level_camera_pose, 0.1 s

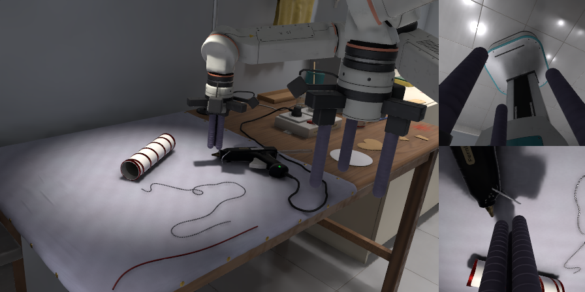R 24 414 1032, 0 100 0, 77 0 -64, 8. L 200 257 550, 0 100 -2, 20 2 98, 80. Camera 475, 3 38 93, 100 -8 0
R506603508500600500577500436008 L550564388500600498520502598080

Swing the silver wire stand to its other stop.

R506606508500600500577500436000
